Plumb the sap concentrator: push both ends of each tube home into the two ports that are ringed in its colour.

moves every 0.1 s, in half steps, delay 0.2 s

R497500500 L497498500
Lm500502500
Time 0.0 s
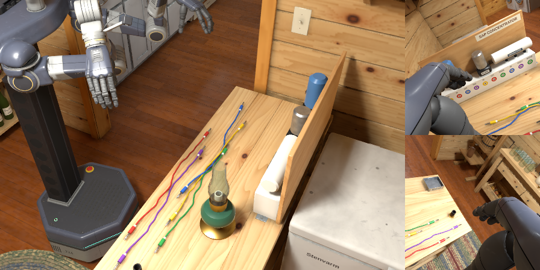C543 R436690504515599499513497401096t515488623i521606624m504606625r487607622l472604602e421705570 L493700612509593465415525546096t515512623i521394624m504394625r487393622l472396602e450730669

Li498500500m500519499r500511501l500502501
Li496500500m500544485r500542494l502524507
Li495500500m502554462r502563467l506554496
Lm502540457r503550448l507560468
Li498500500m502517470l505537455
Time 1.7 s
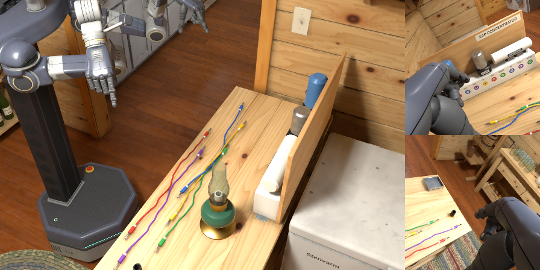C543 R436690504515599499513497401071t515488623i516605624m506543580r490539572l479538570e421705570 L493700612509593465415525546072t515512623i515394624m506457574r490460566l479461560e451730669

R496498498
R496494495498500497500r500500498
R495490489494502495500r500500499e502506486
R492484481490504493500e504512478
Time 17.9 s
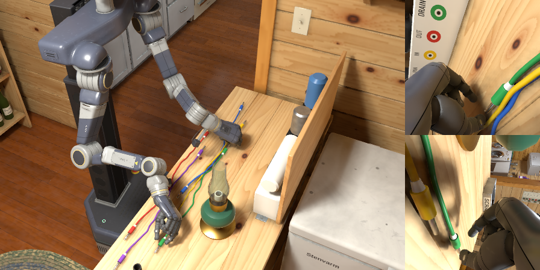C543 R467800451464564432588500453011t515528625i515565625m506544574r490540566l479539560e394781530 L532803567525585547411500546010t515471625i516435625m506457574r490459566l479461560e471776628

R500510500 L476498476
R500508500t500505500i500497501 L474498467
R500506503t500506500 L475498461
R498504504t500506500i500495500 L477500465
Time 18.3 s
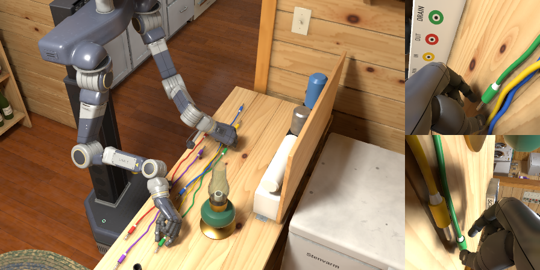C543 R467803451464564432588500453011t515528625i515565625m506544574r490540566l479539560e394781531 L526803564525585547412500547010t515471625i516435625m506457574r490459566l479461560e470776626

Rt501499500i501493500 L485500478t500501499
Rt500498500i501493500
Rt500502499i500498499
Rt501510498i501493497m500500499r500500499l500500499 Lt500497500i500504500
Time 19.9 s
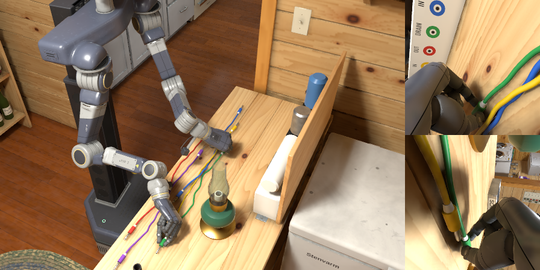C543 R468804451464564432589500453001t515535624i516557625m506544566r491541558l479540553e394782532 L522804556525585547412500547001t515467624i516444625m506457572r490460563l479461557e470773621

Lm500500497r500500497l500500498
Lm500500497l500500498
R498498501500498500500r500501499 L498498501m500500497r500499497l500499498
R500488503500496500500 L501490502500502500500
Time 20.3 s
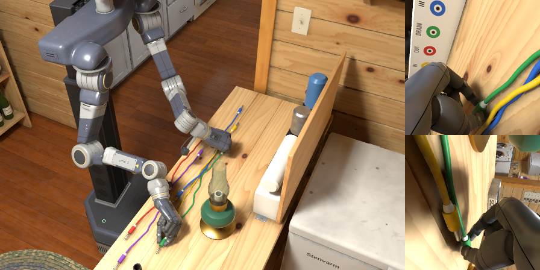C543 R468804451464564432589500453001t515535624i516557625m506545563r490542556l478541551e394782532 L522803556525585547411500547001t515466623i519444625m506456568r490460560l479460554e470773621

R501476507500494500500 L504480499501506502500t503485495m500500497r499499498l500499498
R498454517500486503500e482490486 L513460494504514502500
R492436529501476504500 L524444489504522502500
R487426548501466504500 L539442482505532503500m500498499r500499499l500499499
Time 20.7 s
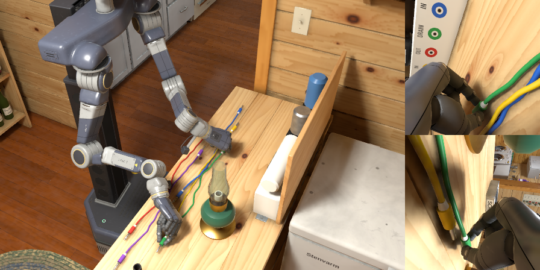C543 R468801451466564431590500456001t515535624i516557625m506545563r490542556l478541551e393781531 L523801556525585547413499548001t515466624i519444625m506456565r490459557l479459552e470773620

R485428565502462506500t502516495i503485495e474504531 L548448477508536504500
R492446557501468504500t502517494i503484494e533534581 L541462481505530503500
R498468542500476503500e564540595 L527480486504522502500
R500480536501482504500e553522568 L522488493504518502500
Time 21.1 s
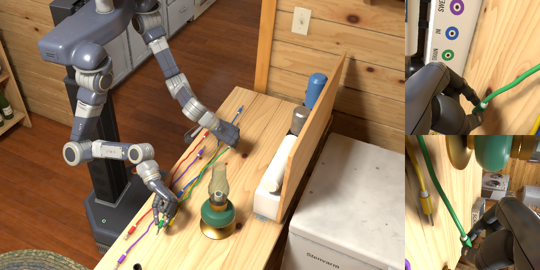C543 R466787461481564425598504478001t515535624i516558625m506545563r490543556l478541551e386780534 L531790551533583545425494566002t515466624i519444625m506455563r490458556l478458551e476769618

R500480533501482504500e535510541 L519486492502518503500t504485495r500499500
R503480539500478503500e525506529 L520486490502520503500
R518476555501468504500e517504515 L527484486505528503500
R536474566502460506500e510500490 L532482485508538504500
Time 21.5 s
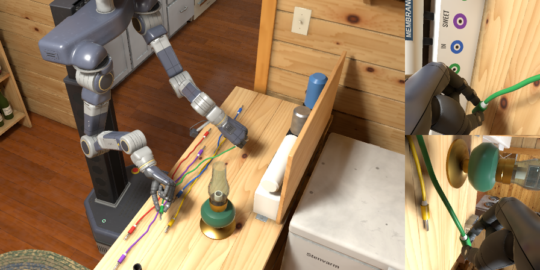C543 R467781469492563423600506495001t515536624i517558626m506545563r490543556l478541551e398786550 L537786548538582542437490577002t516466624i519444625m506454563r490458556l478458551e480766617

R555478566502456506500e500496462 L530484486509540505500
R568486561501456507500e491490433 L524488489508540507500
R578494553501458507500t502514495i502485494e489482412 L519490492507542505500
R586502547502458506500t502516494i502484493e498476400 L513494494509542505500
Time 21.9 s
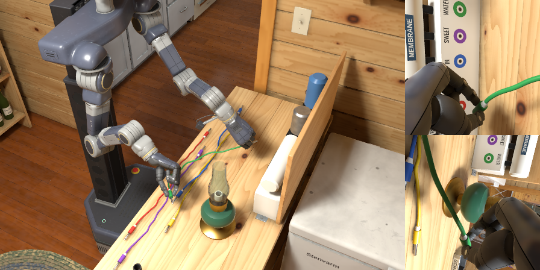C543 R476776482512564424597510524001t515536624i517558626m506545563r490543556l478541551e400787549 L544783545546581536460483590002t516466624i519444625m506454563r490457556l478458551e484762617

R592508542501456504500e512470399 L510498497509542505500
R597512539501458504500t502517494 L509500498508542507500
R597518533502460503500i503484494 L508502501508540507500t504484495i500515494
R598524527502460503500 L508504501508540504500
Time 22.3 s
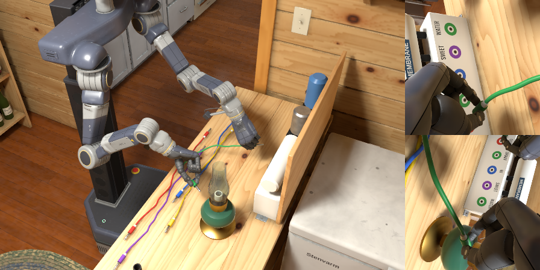C543 R496776493533566432583515554001t515535624i516557625m506545563r490543556l478541551e400781528 L548782542552581526491475597002t516466624i519444625m506454563r490457556l478458551e489759618

R596530521501462504500 L510512500509540505500
R592534514501466504500 L513516497508540507500
R582536504501470502500 L518524494507536505500
R564534498500476500500 L524528491505528503500
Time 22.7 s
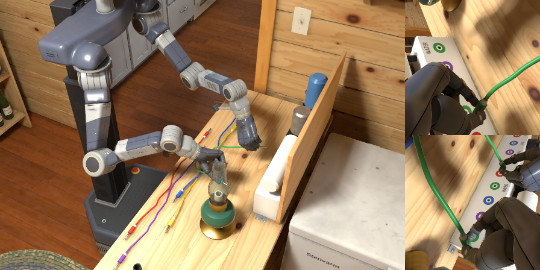C543 R518782499549568445562517576001t515536624i516558625m506545563r490543556l478541551e411773512 L550784541555582514522469593002t518466624i516444625m506454563r490457556l478458551e492756618

R541528493500486500500 L519522492504518502500
R519518492500494500500 L511514494503510500500
R505508496t502513496i502487495 L503506498500504500500t500485495
Rt502508498i501492497r500501500l500501500
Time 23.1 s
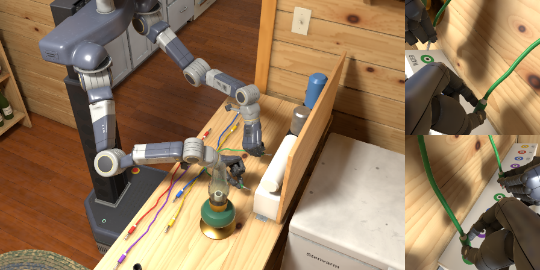C543 R534789499556570455547518586001t515536624i517558625m506545563r490543556l478541551e422767506 L555789538554584507542466584002t519466624i516444625m506454563r490457556l478458551e495749615

Rt501507498i500493498
L499498506
Rm500500501l500499501
Rr500500501
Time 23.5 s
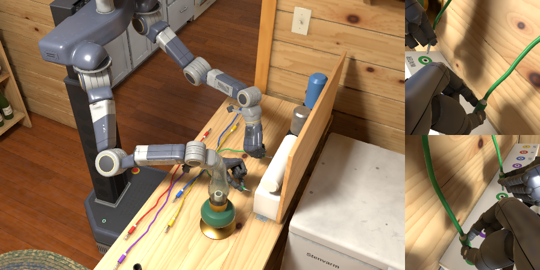C543 R535791499557570456546518587002t515535624i516558625m506545563r490543556l478542551e422766506 L556790538554584506544466583002t518466624i516444625m506454563r490457556l478458551e495748615

R500498503 L498498501500502500500
R504496502501500502500 L501498502500510500500t499485495
R508496501502500503500 L503498500500516500500
R511496501 L507498499500518500500
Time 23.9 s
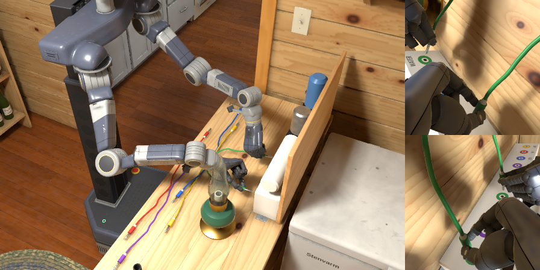C543 R535791499557570456546518587002t515535624i516558626m506545563r490543557l478541552e422766506 L556790538554584505544466583002t518466624i516444625m506454563r490457556l478458551e496748615

R513496500500500503500 L509498498500518500500
R512496496 L508498497
R512498496 L510498497
R512498496 L512496496
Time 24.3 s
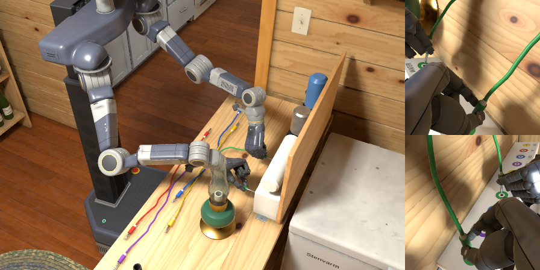C543 R537790498555571456546518587002t515535624i516558626m506545563r490543557l478541552e426764505 L558790537555584498555466576002t517466624i516444625m506454563r490457556l478458551e497743613

R512498496 L510498497498502497500
R512498496499500496500 L509500498490506487500
R513498494497500492500 L510502500484510480500
R512500496495498491500 L508500501483510478500
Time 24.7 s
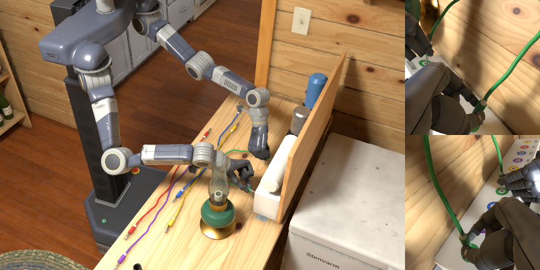C543 R540790497555571456546518587002t515535624i516558626m506545563r490543557l478541552e428762504 L561790535555583497556466576002t517466624i516444625m506454563r490457556l478458551e498738610

R509500495494498489500 L510500500483510475500
R508500497494498489500 L507502499483510475500
R506498498495498494500e499498498 L506502501484510480500t498485495
R503498500498500497500e499496496 L504500502490506487500
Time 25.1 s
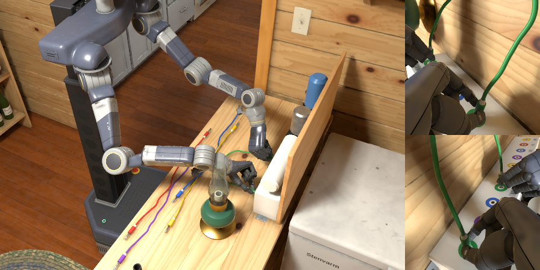C543 R543790495560566455546517587002t515535624i516558626m506545563r490543557l478541552e429763505 L563791534567572483556466576002t518466624i516444625m506454563r490457556l478458551e496751617

L502502503t498486495
Lt498488496i502513495
Lt500489496
Lt500487495i502515494
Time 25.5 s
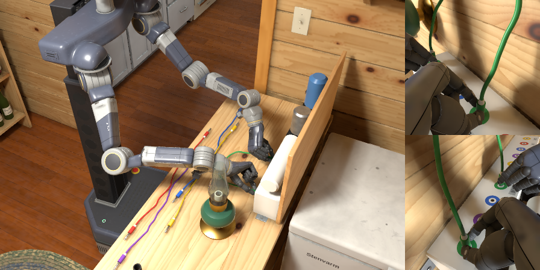C543 R544790495562563454546517587002t515535624i516558626m506545563r490543557l478541552e428763505 L564790533573563475556466576001t516465624i516444625m506454563r490457556l478458551e493757621

Rt500505499i501495499 Lt500491497i502510496
Rt500501500i500499500 Lt500498499i500502499
Rt500499500i500501500 Lt500501500i500499500
Rt500498500i500502500 Lt500502500i500498500
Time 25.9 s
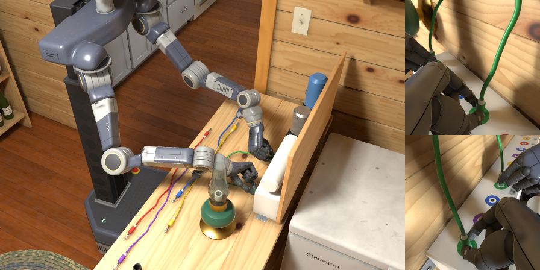C543 R544790495562563454546518587002t515535624i516559626m506545563r490543557l478541552e428763505 L564790533573563475556466576001t515465623i516444625m506454563r490457556l478458551e493757621

Rt500496500i499503500 Lt500503500i500497500
Rt500495500i499505500m500500501r500500501l500500501 Lt500504500i499496500
Rm500501503r500500503l500500503 Lt500504500
Rt500498500m500499506r500498505l500500503 Lt500501501i499496500m500500502r500501502l500501501
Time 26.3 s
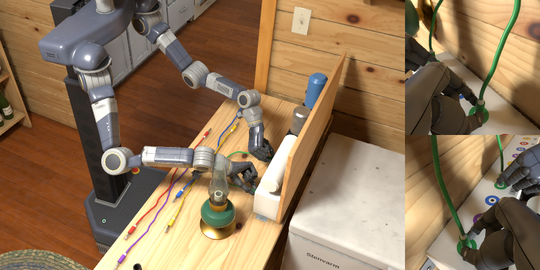C543 R544790495562563454546518587005t515533624i516561626m506545564r490543557l478541552e428763505 L565791533573563475556466576005t515468623i516441625m506454563r490457556l478458551e493757621

Rm500499504r500499503l501498505 Lm500502506r500502504l501503503
Rm500497505r500497504l501498503 Lt500500501i500497500m500501504r500501503l500501504
Rm500499504r500498504l501500502 Lm500501506r500501506l500501503
Rm500500505l500500502 Lm500499504l500500505
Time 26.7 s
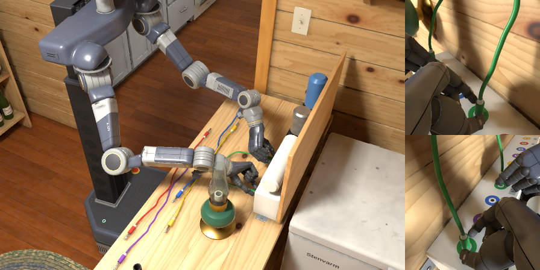C543 R545790495562563454546518587011t515529624i515565626m507544569r490542561l478540555e428763505 L565791533573563475556466576009t515471624i515437625m506455565r490458558l478460552e493757621

R498500501498500497500m500500502r500500502l500500502 L498498504499500498500m500499504r500501505
R498500501495498491500m500501502 L498500504493500491500m500500502r500500502l501500504
R497502502493496485500 L498502504489500483500m500500502r500500502
R495502504491496482500r500500501 L497502505488500481500
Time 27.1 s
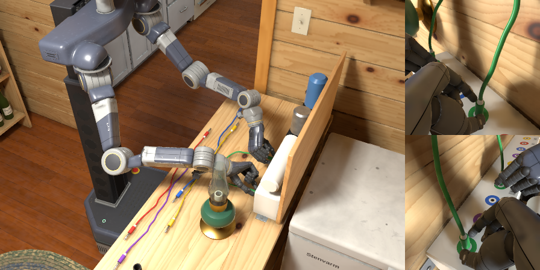C543 R545790494563562453547518587010t515529624i515565626m507543574r490540565l478539559e428764505 L565791533573563475556466576011t515471625i515435625m506455571r490460564l478461558e493757621

R492504503490496480500 L495504507488500481500m500500502
R488504507490496480500 L490506510488500481500
R480504510489496483500 L483504514488502481500m500501501
R476504514489496483500 L477504516490502480500
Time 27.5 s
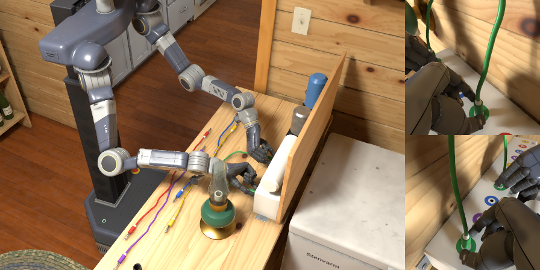C543 R544791494572551452546517587011t515529624i515565626m507544574r490540566l478539559e423769509 L564791534581550470551465579011t515471625i515435625m506456573r490460566l479461560e489764626

R474504515491496482500t500505500i501493500 L476502514488500479500t500494500i500505500
R480502510491496482500 L481502512487500480500
R489500506490496485500t500505500i501492499 L489502509489500483500t500494500i500505500
R497500502495498491500t500505500i501492499 L498502504495500491500t500495500i501505500
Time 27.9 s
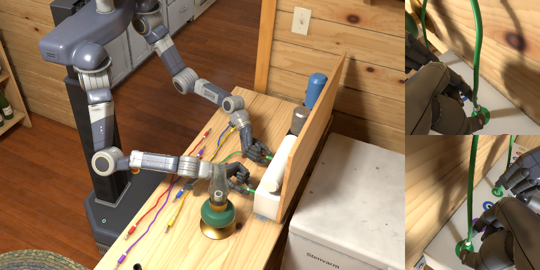C543 R540792497579537451546517587009t515530624i515564626m507544575r490540566l478539559e415776517 L560792536587535465546465581008t515470625i515436625m507457574r490460566l479461560e481773633

R501500502t500504500 Lt500495500i501505500
R503500500t500505500i500499500 L502498499t500495500i501505500
Rt500503499i501496499 L502498499t500497499i500503499
R503498498t501517494i503482493m500500498r500501498l501500499 Lt501483494i502517494m500500498r500500498l500500498
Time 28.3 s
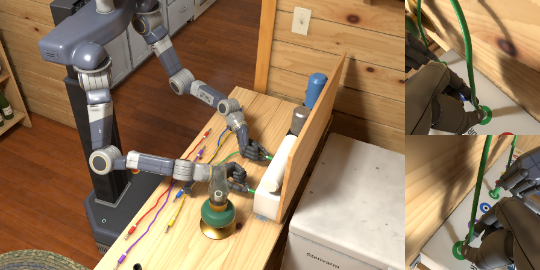C543 R539792497582528451546517587000t515536625i516555626m507544575r490540566l478539559e413778520 L560792537589526464544465583000t515463625i516442626m506457574r490460566l479461560e478776635

R506498498t503528487i506470485m500500497r500500497l501500497 L503500500t503470486i505529486m500500497r500500497
R509498495t504535482i507465480m500500497r500500497 L508498497t504464481i507535480m500500497l501500497
R512500493m500500497r500500497l501500497 L513498494m500500497r500500497
R519500488m500500497r500500497 L519500492t504464481m500500497r500500497l501500498
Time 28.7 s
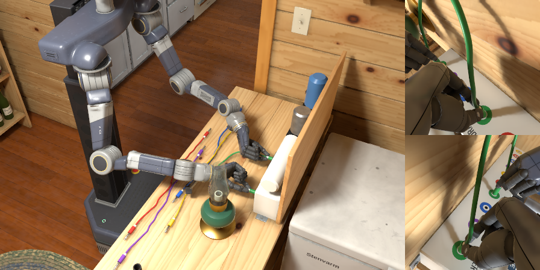C543 R539792497582529451546517587000t515537625i516554626m507544573r490540565l479540558e413778520 L560792536589526464544465583000t515462625i516444626m506457572r490460564l479461558e479775635

R525500483i507465480m500500497r500500497l500500498 L527500489m500500497r500500497l500500498
R529502482m500500497r500500497l500500498 L532500485m500500497r500500497l500500498
R534502478m500500497r500500497l500500498 L536502484m500500497l500500498
R534504478m500500497l500501498 L538502483m500500497r500499497l500499498
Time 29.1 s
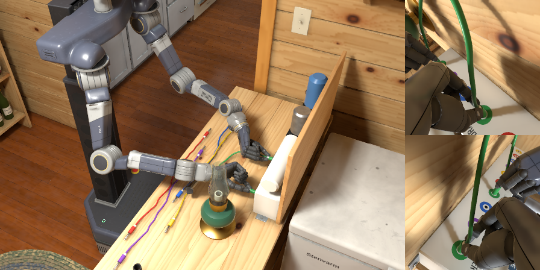C543 R540791497583529452545517588000t516538624i517554626m507544569r491540561l479540555e415776518 L561792536589527464544465583000t516461625i517444626m507456568r490460561l479460555e481774634

R533504477m500500497r499501498l500501498 L538502483m500500497l500499498
R534504476m500500497 L538502483m500499498l500499498
Rt503533484i506467482m500501498l500501499 Lm500499498r499499498
R533504477t502528488i505472486r500502499
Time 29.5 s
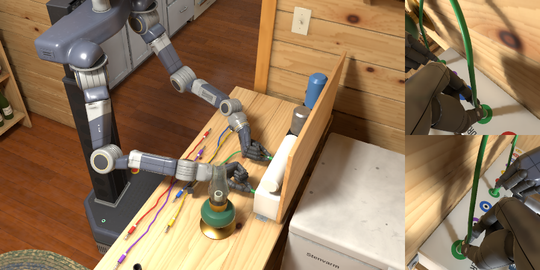C543 R541791497583529452545517588000t516537624i517554626m507544565r490540558l479540552e417775517 L561791536589527464544465583000t516461624i517444626m507456565r491459558l479460553e482772633

Rt502523491i504477490r500502500
R531504478t501518494i503482493m500500502r500501501l500500501 L534502486
R519504482t500513496i502488495m500499503r500500502l500499502 L525502490
R510504487t500511497i501491497m500499503 L515502496t504465483i506533482r500499500l500499500
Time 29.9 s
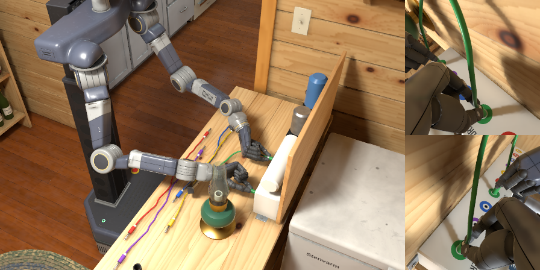C543 R541791497582530452545517588000t516536624i517553626m507545563r490542557l478541551e417775517 L561791536589527464544465583000t516462624i517445626m507455563r490458556l478459551e483772632

R501504492t500506498i501498498m500499504r500499502l500500502e487502500 L506502501t502478490i503521490m500500502r500500502l500500501
R496502498498500501500t499497500i499507500m499500506r500499505l500500503e489500499 L502500503500498500500t500498498i500502498m500501505r500501505l500501503
R499498498502502506500t500493500i499511500m499500507r500499504l500499503 L503496500502496506500t499509500i498491500m500501510r500501508l501502505
R498490501507502512500t500492500i499511500m500500502 L500490497506496511500t499511500i498489500m500501509r500501507l500501504
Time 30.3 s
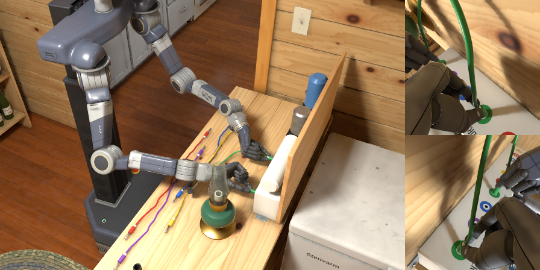C543 R541791497582529451546517587000t515536624i516554626m507544567r490542559l478541553e415776518 L561792536589526464544465583000t516462624i517444626m507455563r490458557l478459552e481774634

R496474508509502518500t500494500i499509500m500500502r500500502l500500502 L492478496508494517500t500511500i498489500
R490466513510508520500t500498500i499503500r500500502l501500502 L483468501508488519500t500505500i499496500r500500502l500500502
R482468516510518510500m500500502r500500502 L478466507501482514500t500501500i499500500r500500501
R474470518508528501500i500499500r500500502l501500501 L474468515493474508500t500498500i500502500l501500502
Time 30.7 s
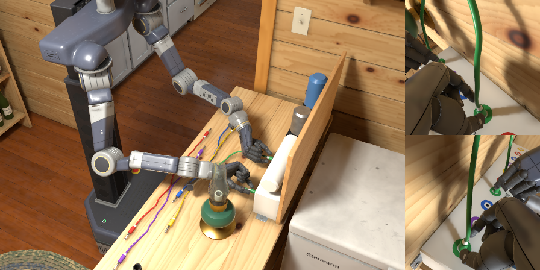C543 R541790497579538451545518587011t515528624i515565625m506544572r490541563l478540557e416774514 L561790535588535468544466583011t515472624i515434625m507457574r490460565l478460557e482773631

R462470520508540497500l500500501 L468472528489464509500
R455472520509548495500 L466472537487456510500
R448476515510550497500l500499501 L468476543486454508500l500501501
R445484511510552497500 L472482548485454510500
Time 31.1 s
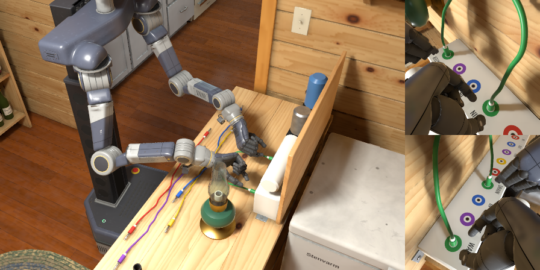C543 R534783500566545439562513577012t515528624i515566625m506544574r490541566l479540559e414778521 L555784539589543484530472591011t515472624i515434625m507457574r490460566l479460559e477775630

R443490509510552497500 L474490554485454510500
R439496507510552497500 L475494558486454508500
R437500504509552498500 L476498560486454508500
R437502504509550498500 L477502561485454510500
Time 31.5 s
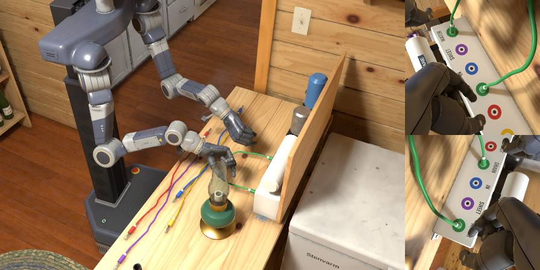C543 R521780502540549423587506549012t515528624i515566625m506544574r490541566l478539559e412785538 L549780550587549510498484599011t515472624i515434625m507457574r490460566l478461560e468779630

R437506501509550495500 L478506563486454511500
R436510500509552495500 L478510566487454510500
R436514500509552498500 L478514566486454508500
R436518500509550498500 L480518565485456510500
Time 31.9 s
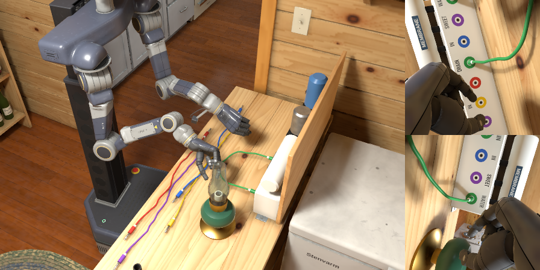C543 R506781502510555417599501512012t515528624i515566625m506544574r490541566l478539560e409787548 L543781565575558533464493593011t515472624i515434625m507457574r490460566l478461560e462781632

R437526501510550497500 L478524563486456511500
R440530501510548497500 L480528562487456510500
R446534499509544498500 L481532553489460509500
R454534500507536499500 L483532544491468507500
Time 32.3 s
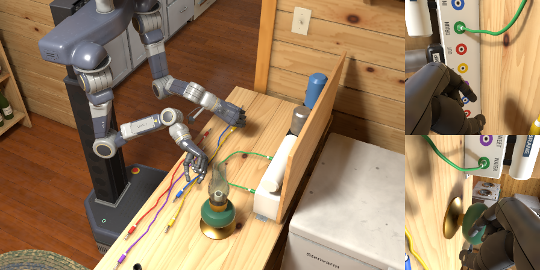C543 R491785502480562424596499474012t515528624i515566625m506544574r490541566l478539560e407787551 L538785580556567548435499576011t515472624i515434625m507457574r490460566l478461560e458783635

R470526501504526499500 L488528530494478505500
R484518502503514500500 L494518518497486502500
R493508501502506499500
hold
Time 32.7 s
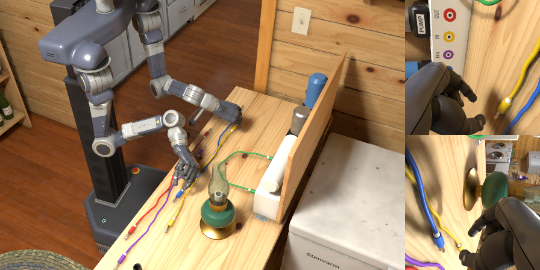C543 R480793502461566436585499448012t515528624i515566625m506544574r490541566l478539560e406787553 L534793590539574555418500558011t515472624i515434625m507457574r490460566l478461560e456784638

L498498501
hold
R498500504
R497508505
R497518505
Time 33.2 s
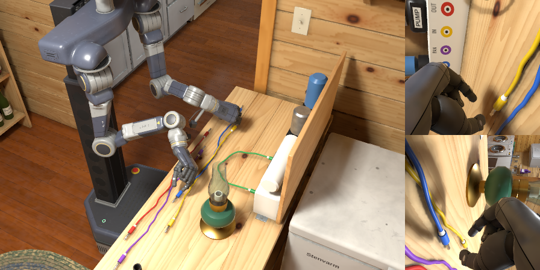C543 R479794502460567437584499446012t515528624i515566625m506544574r490541566l478539560e406787553 L534794590537574556417500556011t515472624i515434625m507457574r490460566l478461560e455784638

R495528504
R495532504
R497524502
R497516502
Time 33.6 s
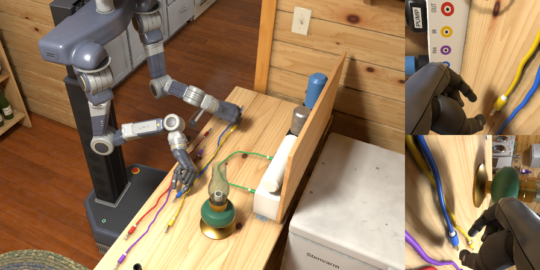C543 R479799503460567437584500446012t515528624i515566625m506544574r490541566l478539560e404787555 L534794590537574556417500556011t515472624i515434625m507457574r490460566l478461560e455784638

R494508505
R489504506500502500500
R489500506
R494500505500500500500
